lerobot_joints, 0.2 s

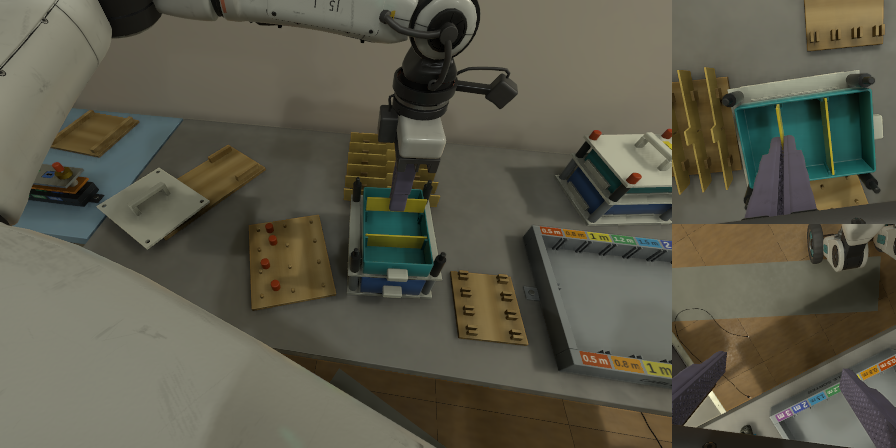R joints 139 88 -116 116 -78 109 -132, 329 -425 219, 0 0 -100, 30 95 0, 128. L joints 105 27 -106 92 -76 81 -3, 482 112 125, 0 0 -100, -90 -43 0, 2. Torso joints 332. Base. Head 29 52. Camera 136 36 495, 55 30 -78, 48 -88 0
{"right_j1.pos": 139.0, "right_j2.pos": 87.6, "right_j3.pos": -116.3, "right_j4.pos": 116.4, "right_j5.pos": -77.9, "right_j6.pos": 109.5, "right_j7.pos": -132.1, "right_grip.pos": 100, "left_j1.pos": 105.4, "left_j2.pos": 27.1, "left_j3.pos": -106.2, "left_j4.pos": 92.0, "left_j5.pos": -76.2, "left_j6.pos": 80.8, "left_j7.pos": -2.9, "left_grip.pos": 1, "t1.pos": 332.1, "forward.pos": 0.0, "left.pos": 0.0, "turn_left.pos": 0.0, "pan.pos": 28.6, "tilt.pos": 51.6}

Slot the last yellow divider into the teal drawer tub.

{"right_j1.pos": 138.9, "right_j2.pos": 87.5, "right_j3.pos": -116.3, "right_j4.pos": 116.4, "right_j5.pos": -77.9, "right_j6.pos": 109.4, "right_j7.pos": -132.1, "right_grip.pos": 100, "left_j1.pos": 105.1, "left_j2.pos": 27.0, "left_j3.pos": -106.3, "left_j4.pos": 91.4, "left_j5.pos": -76.3, "left_j6.pos": 80.8, "left_j7.pos": -3.5, "left_grip.pos": 2, "t1.pos": 332.0, "forward.pos": 0.0, "left.pos": -0.1, "turn_left.pos": 0.0, "pan.pos": 28.7, "tilt.pos": 51.6}
